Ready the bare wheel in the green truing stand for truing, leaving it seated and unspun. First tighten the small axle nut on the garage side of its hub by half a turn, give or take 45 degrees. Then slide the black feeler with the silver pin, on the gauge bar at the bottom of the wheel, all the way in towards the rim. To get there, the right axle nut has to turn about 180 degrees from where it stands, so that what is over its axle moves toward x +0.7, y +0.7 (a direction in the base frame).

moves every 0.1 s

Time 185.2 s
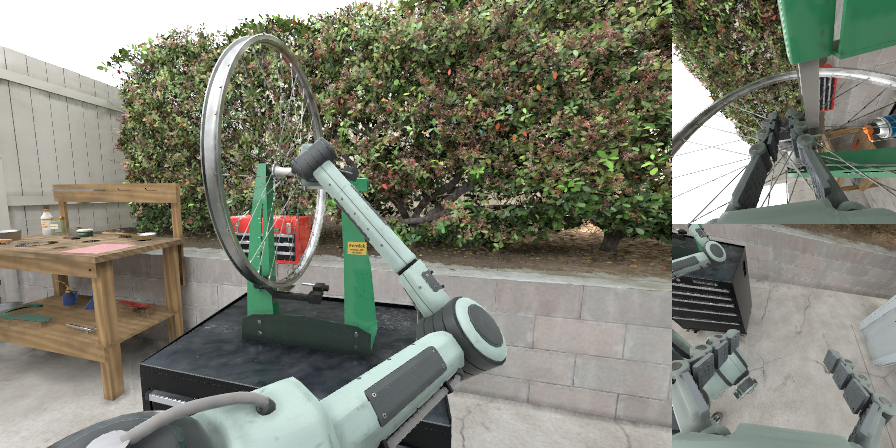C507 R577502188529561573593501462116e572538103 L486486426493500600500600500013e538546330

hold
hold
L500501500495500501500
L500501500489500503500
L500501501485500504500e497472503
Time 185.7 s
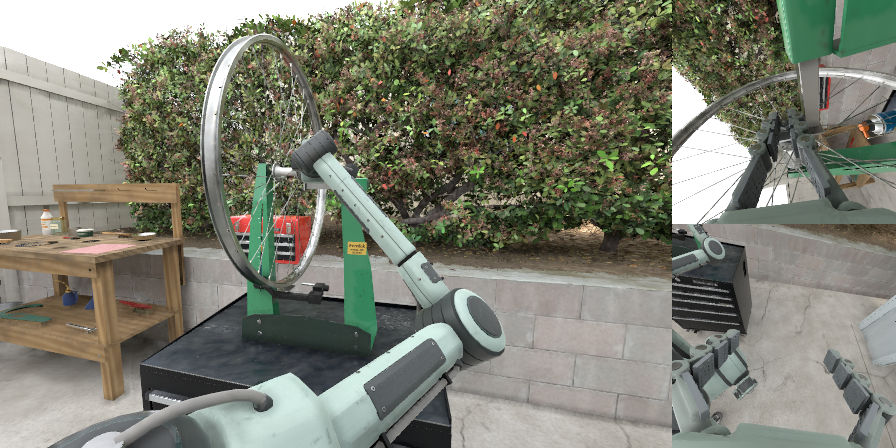C507 R577502188529561573593501462116e572538103 L486486426492508599498600492013e538542330

L500501501484500504500
L500501501483501505500
L500501501482501505500
L500501501482500505500
L501501501483500504500
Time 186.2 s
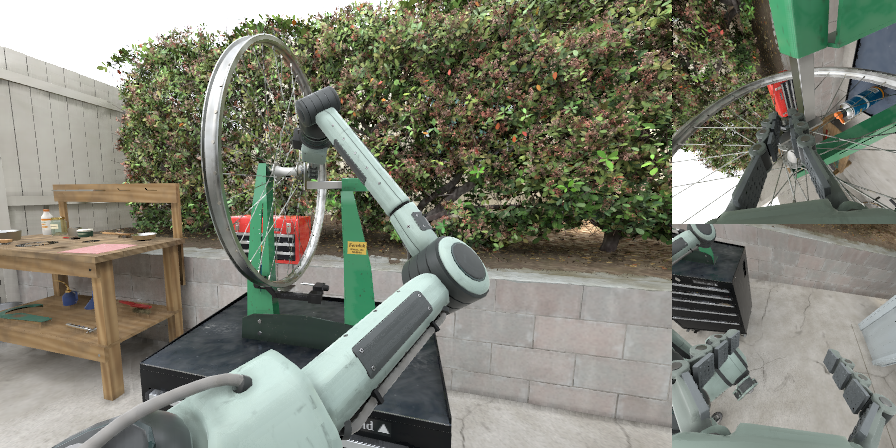C507 R577502188529561574593501462116e572538103 L486485426490539592489591460013e533525333

L500501501483501504500
L500501501483501505500
L500501501483500505500
L501501501483500504500
L501501501482501504500
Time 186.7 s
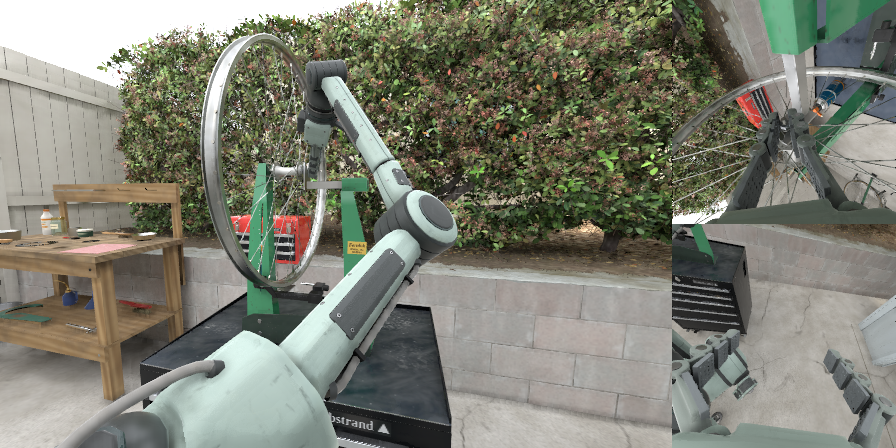C507 R577502188529561574593501462116e572538103 L486484427485565574481572433013e523510336

L501501501483501504500
L501502501485501504500
L501502501488501503500
L501502501493501501500
hold
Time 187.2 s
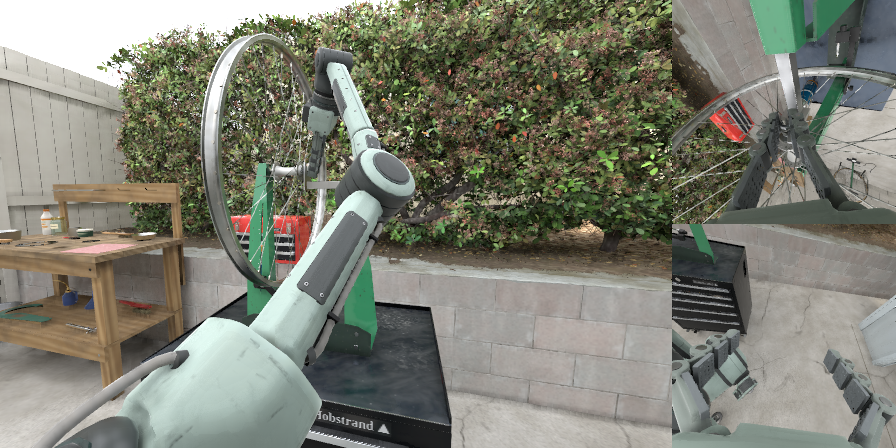C507 R577502188529561574593501462116e572538103 L486484427480580556477552418013e511498338

hold
L500500500500500500500
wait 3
L500500500500500500514
L500500500500500500508
hold
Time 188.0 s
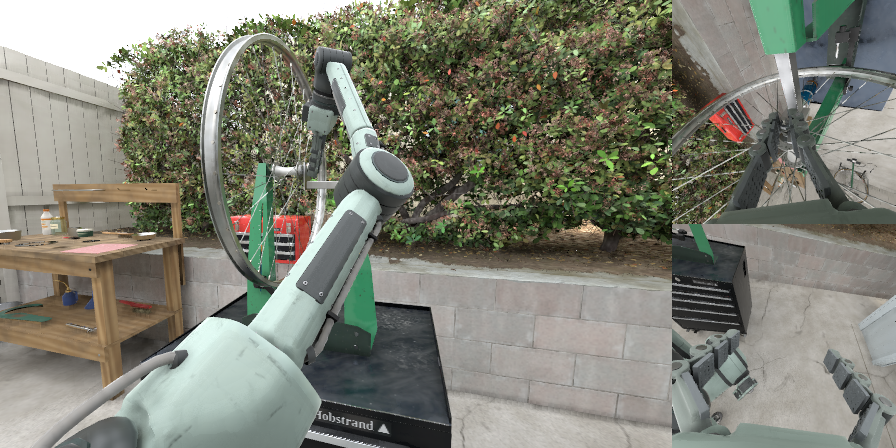C507 R577501188529561573593501462116e572538103 L486484427480580556477552418014e511498338

hold
hold
L500501500504500499500
L500501500509500497500
L501501499513500496500
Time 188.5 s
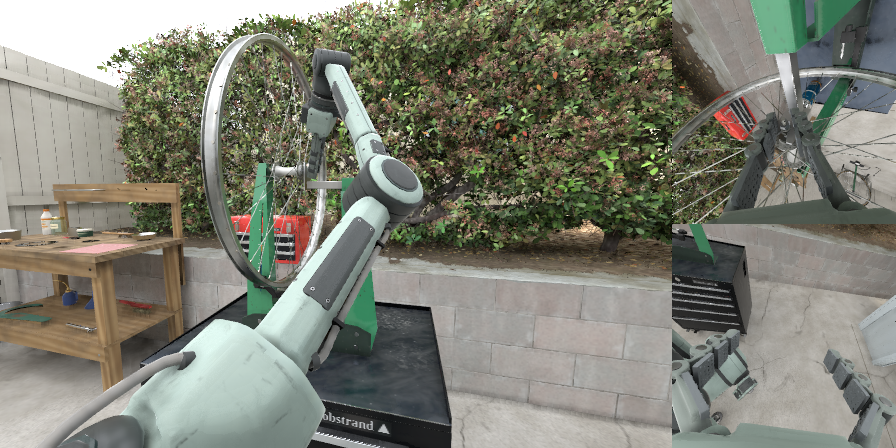C507 R577501188529561573593501462116e572538103 L486484427482577561478558421021e515502337

L501501499516500496500
L500501499517500496500
L499502499517500496500
L499501499517500495500
L500501499517499495500
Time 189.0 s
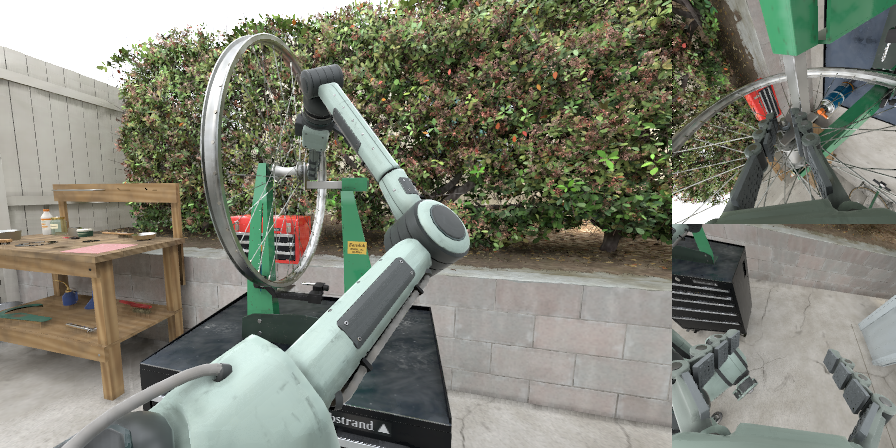C507 R577501188529561573593501462116e572538103 L486484426489554583484582445021e529516334

L501501500517499496500
L500501500517500496500
L500502500517500495500
L500501500517500495500
L500501500517500495500
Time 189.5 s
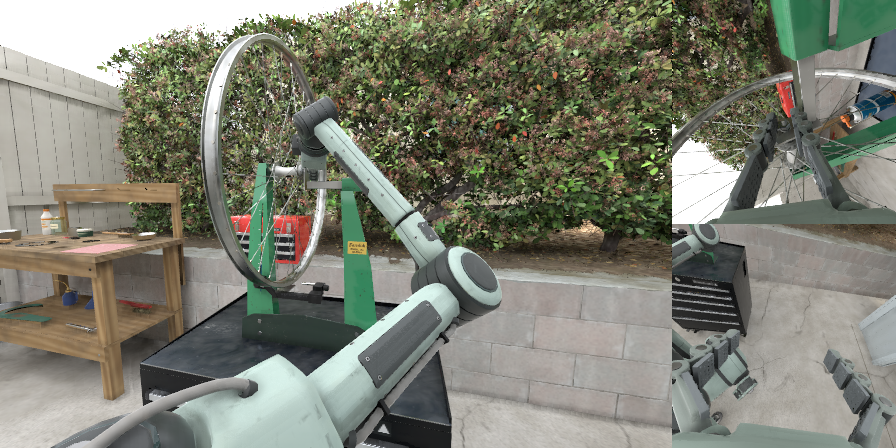C507 R577501188529561573593501462116e572538103 L486485426492525597493597475021e537531331

L500501500517499495500
L500501500515499496500
L500502500512500497500
L500501500508500498500
hold
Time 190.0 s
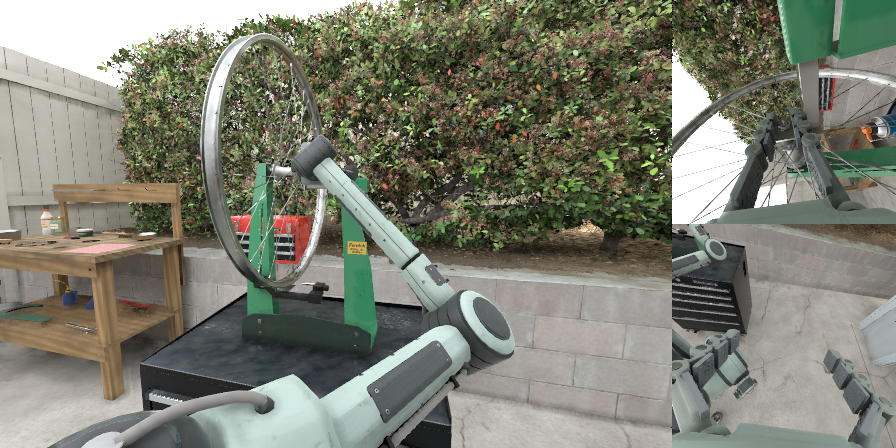C507 R577502188529561573593501462116e572538103 L486485426493500600500600500021e540544328

hold
L500501501499500500489
hold
hold
hold
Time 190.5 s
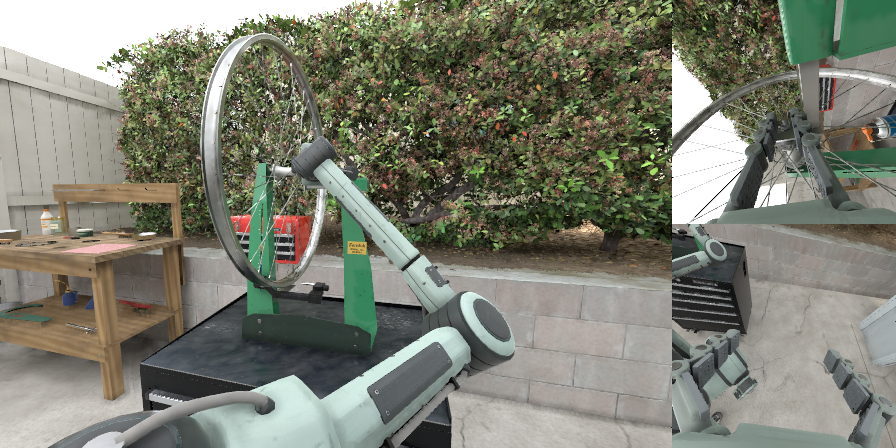C507 R577502188529561573593501462116e572538103 L486486426493500600500600500019e540544328

hold
hold
hold
L500501500496500501496
L500501501491500503500
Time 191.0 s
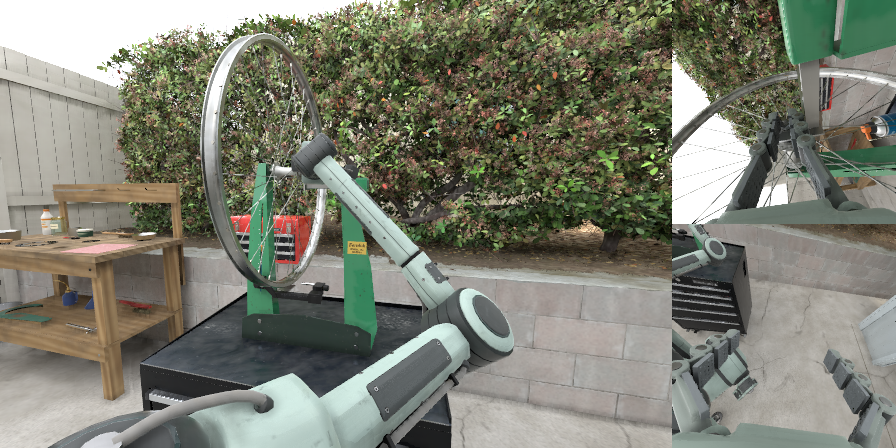C507 R577502188529561573593501462116e572538103 L486485426493504600499600496013e540543328

L500501501486500504500
L500501501484500504500
L500501501483501505500
L501501501483501505500
L501501501483500504500
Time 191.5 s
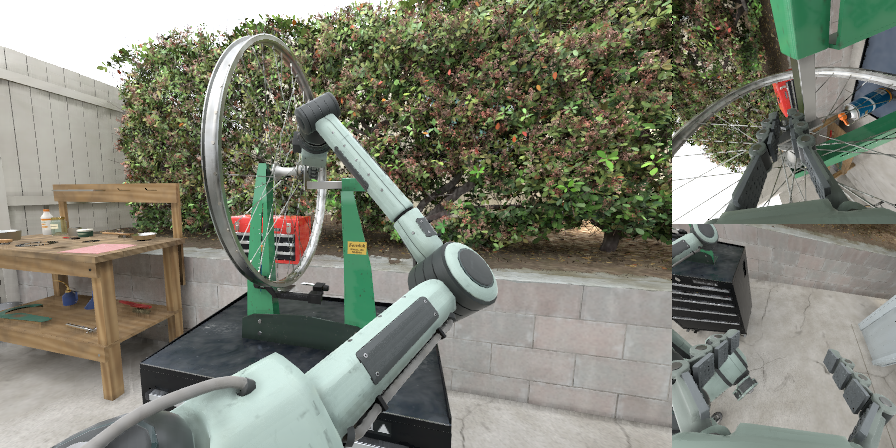C507 R577502188529561574593501462116e572538103 L486485426491534594490593465013e536529332

L501501501482500504500
L501501501482501505500
L500501501483501505500
L500501501483501504500
L501502502482501504500
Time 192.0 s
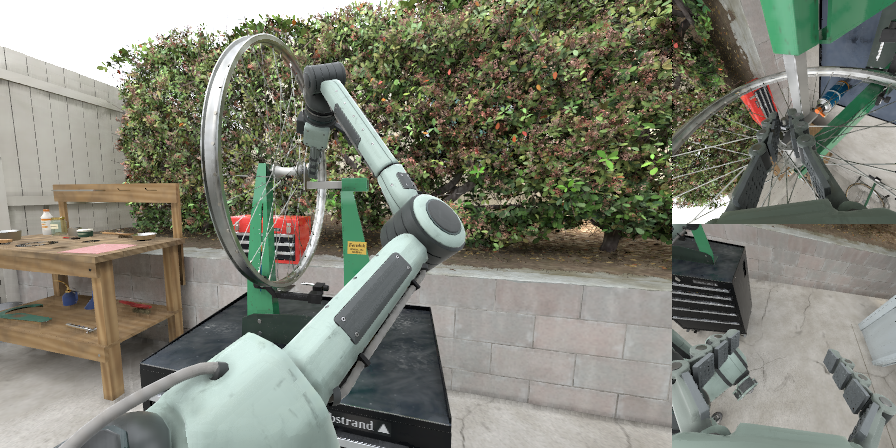C507 R577502188529561574593501462116e572538103 L486484427486562577482575436013e527513335

L501502502482501504500
R500500501 L501502502483501504500
L501502502485501504500
L501502502488501503500
L501503501492501501500
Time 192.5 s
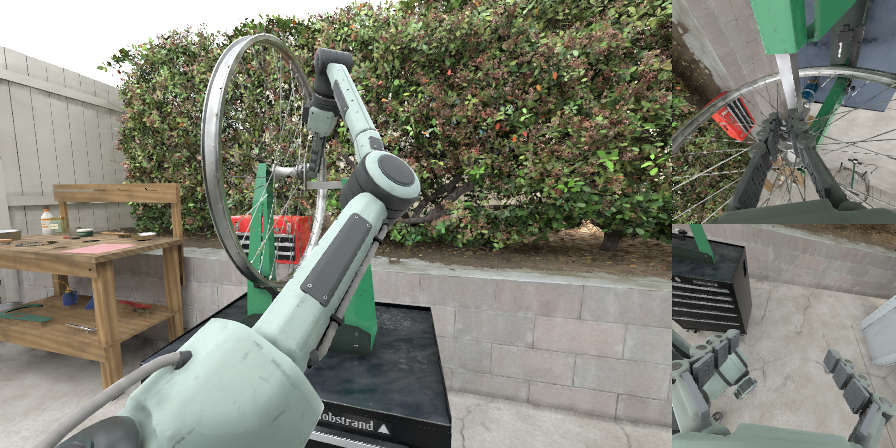C507 R577502188529561574593501462116e572538103 L486484427480580557477553418013e513499338

hold
hold
L500500501500500500500
hold
hold
hold
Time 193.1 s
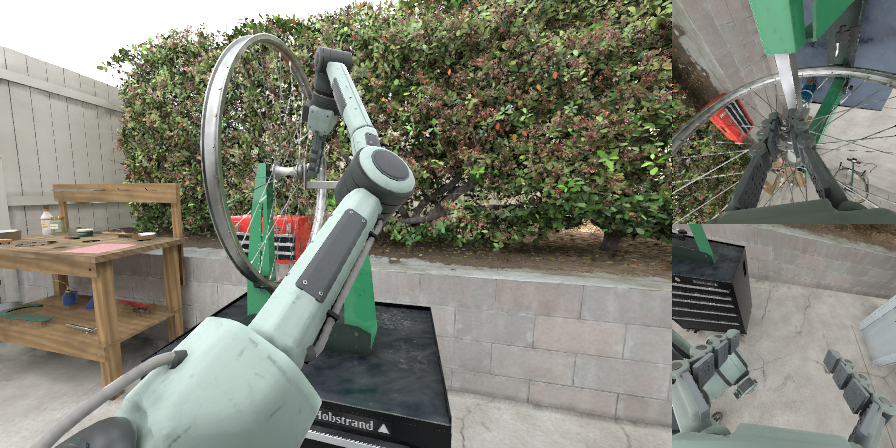C507 R577502188529561573593501462116e572538103 L486484427480580556476552418013e511498338

L500501500500500500514
L500501500500500500508
hold
hold
hold
L500500500503500499500
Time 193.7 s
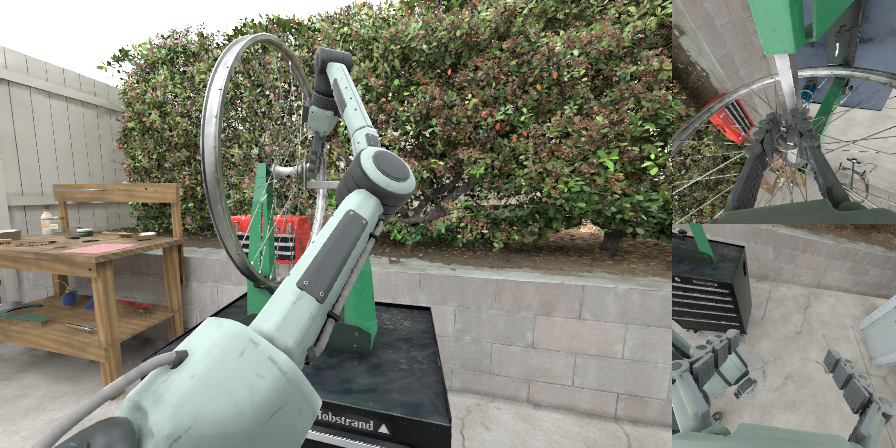C507 R577502188529561573593501462116e572538103 L486484427480580556476552418021e512498338

L500501500508500497500
L501501500512500496500
L501501499515500496500
L500501499517500496500
L500501499517500496500
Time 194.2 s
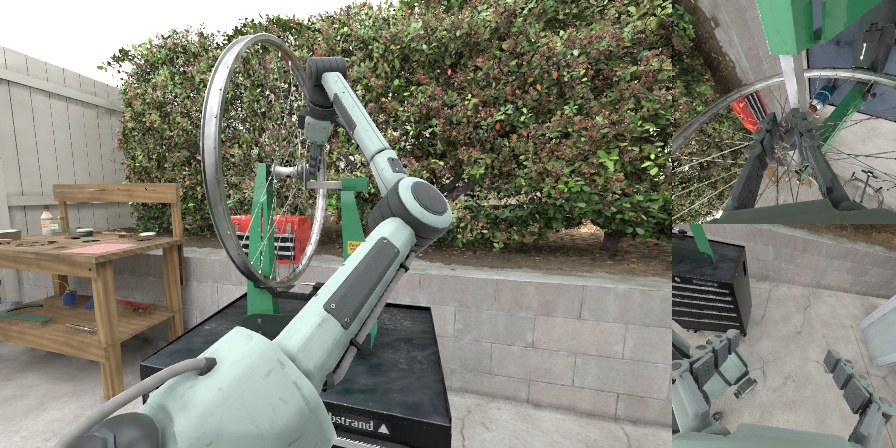C507 R577502188529561573593501462116e572538103 L486484427486566574481572433021e524509335

L499501499517499496500
L500501499517499495500
L501501500517500495500
L500501500517500496500
L499501500517500496500
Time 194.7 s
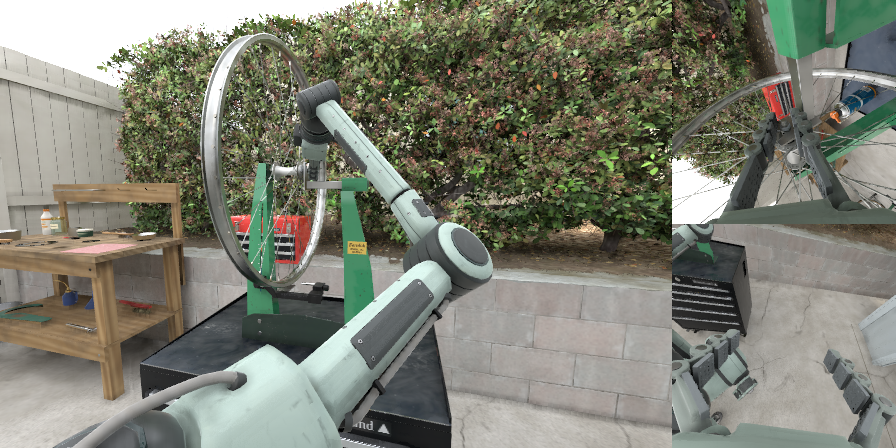C507 R577502188529561573593501462116e572538103 L486485426491538592488591461021e535524331

L500501500517500495500
L500501500517499495500
L500502500517499495500
L500502500516500496500
L500501500514500497500
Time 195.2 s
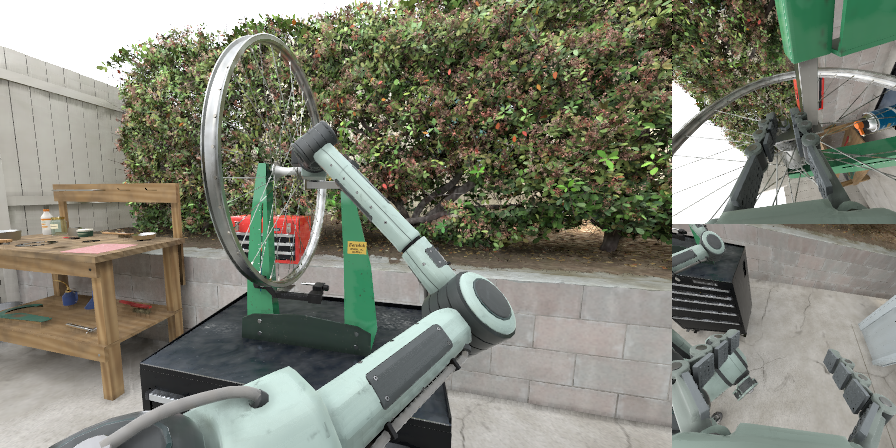C507 R577502188529561573593501462116e572538103 L486485426493508599498600492021e540539328

L500501500509500498500
L500501501503500499500
hold
hold
L500501501500500500489
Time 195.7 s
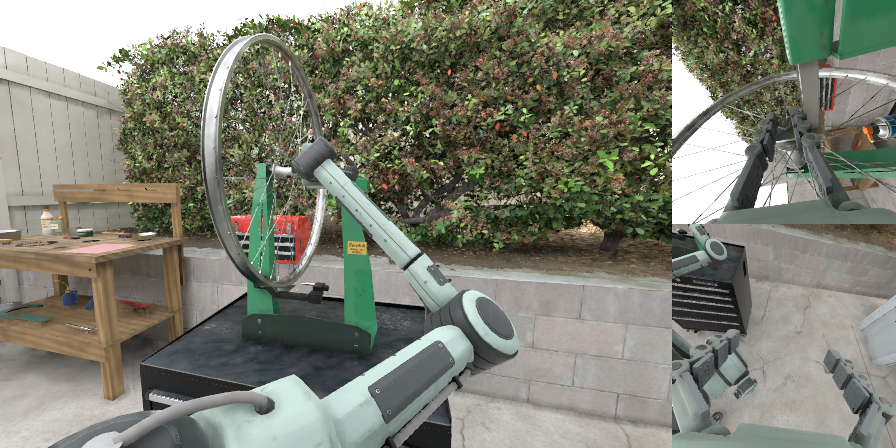C507 R577502188529561573593501462116e572538103 L486486426493500600500600500021e540543328

hold
hold
hold
L500501500
hold
L500501500498500500496
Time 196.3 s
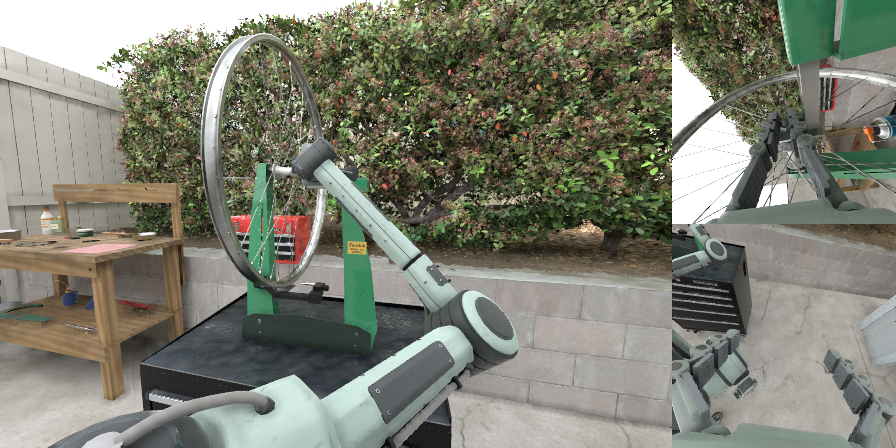C507 R577502188529561573593501462116e572538103 L486485426493499600500600501013e540543328

L500501500494500501500
L500501501489500503500
L500501501486500504500
L501501501484500504500
L501501501483500505500
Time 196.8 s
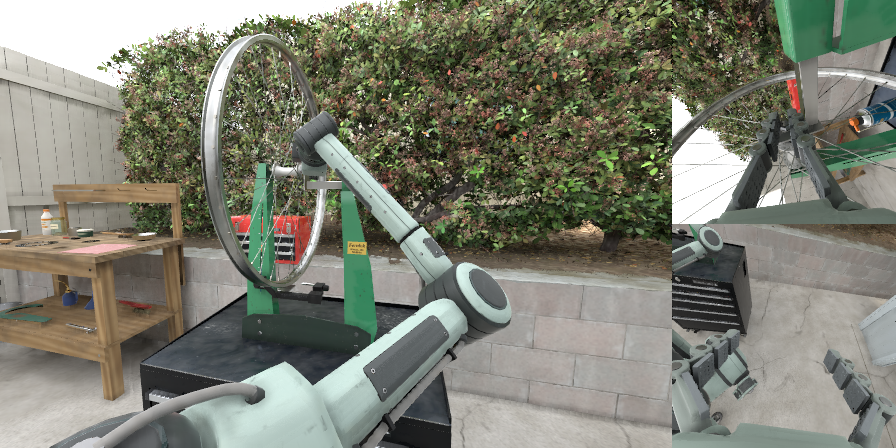C507 R577502188529561573593501462116e572538103 L486485426492520598494598479013e538533330

L501501501482501505500
L501501501482501505500
L501501502483501504500
L501501501483501504500
L501501501483501505500
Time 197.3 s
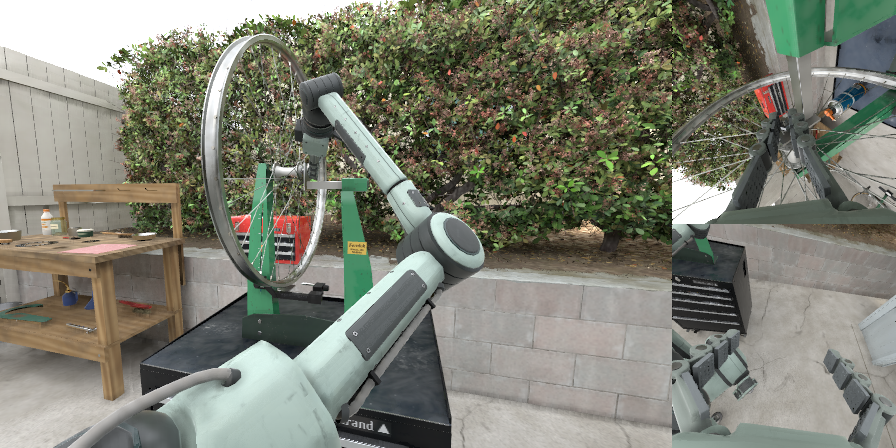C507 R577502188529561574593501462116e572538103 L486484426488551585486584448013e531518333

L501502502483501505500
L501502502483501504500
L501502502482501504500
L501502502483501504500
L501502502486501504500
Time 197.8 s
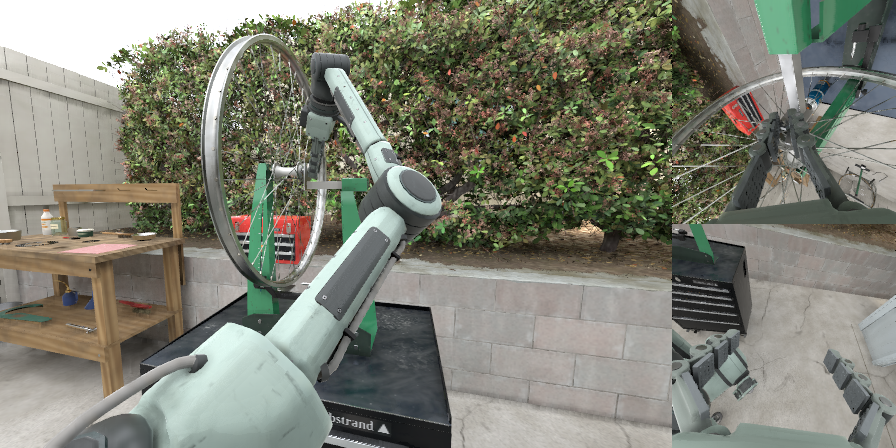C507 R577502188529561574593501462116e572538103 L486484427483573566479563425013e518503337

L501502502489501502500
L501502501494501501500
L501503501498501500500
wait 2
L500501501500500500500
hold
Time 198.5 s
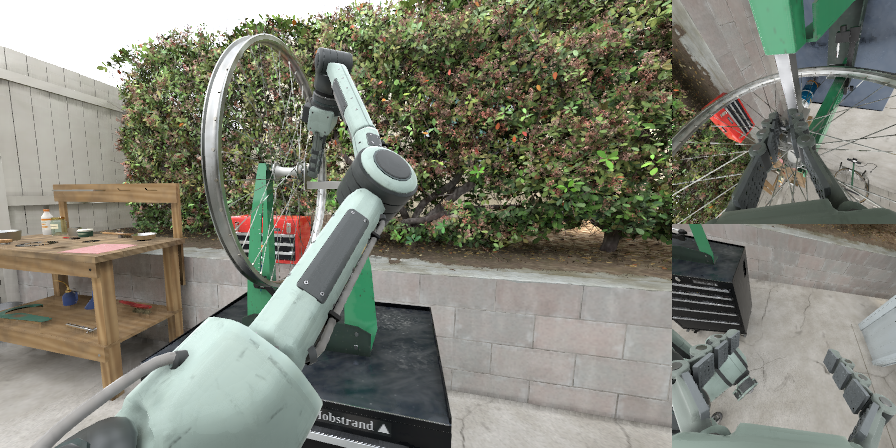C507 R577502188529561573593501462116e572538103 L486484427480580556476552418013e512498337

hold
hold
L500500500
hold
hold
hold
L500500500500500500514
L500500500500500500508
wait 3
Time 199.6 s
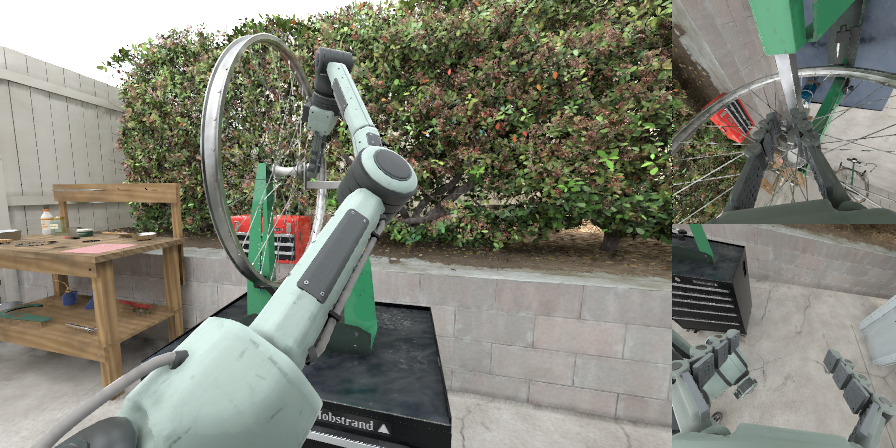C507 R577502188529561573593501462116e572538103 L486484427480580556476552418021e512498337

hold
hold
L502497496503500499500
L504492490507501497500
L502494478508502496500
L497502467508502495500
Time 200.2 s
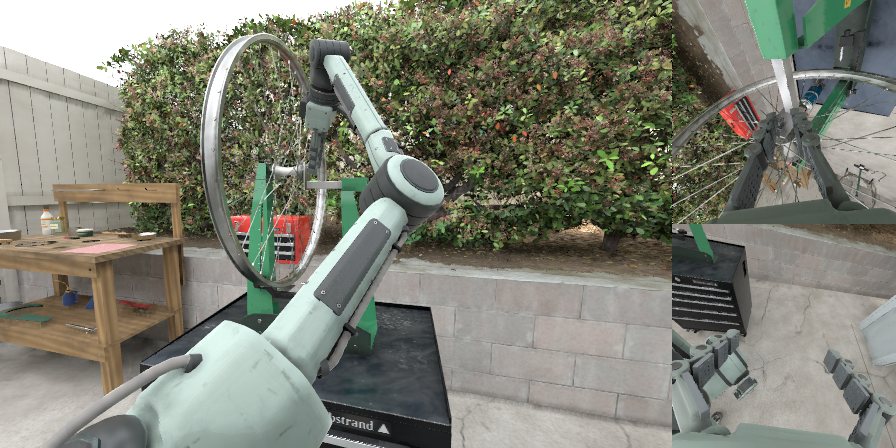C507 R577502188529561573593501462116e572538103 L486482420485575565478561424021e519501334

L498518467505503494500e535516481
L503535474499503495500e532514480
L507545483496503496500e527513481
L509549491495503497500e522518487
L509550493495503497500
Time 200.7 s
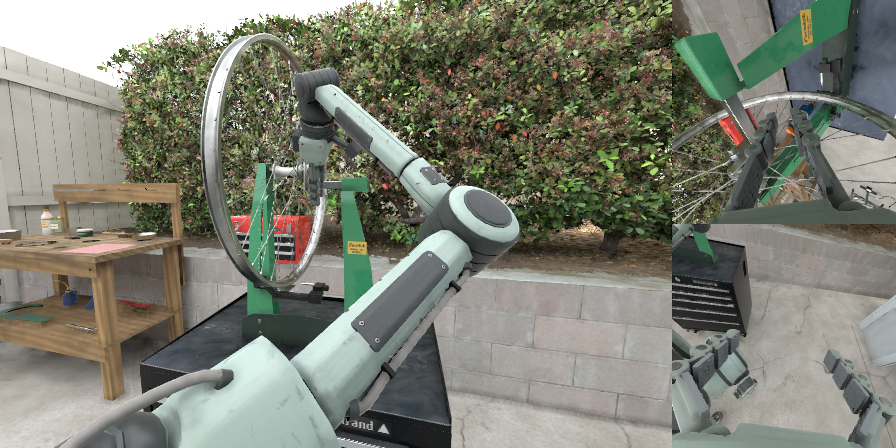C507 R577502188529561573593501462116e572538103 L489503409496576565478563425021e536511325

L509549494496503497500
L509549494497503496500
L508549495497503496500
L508549497497503497500
L509548499497502497500
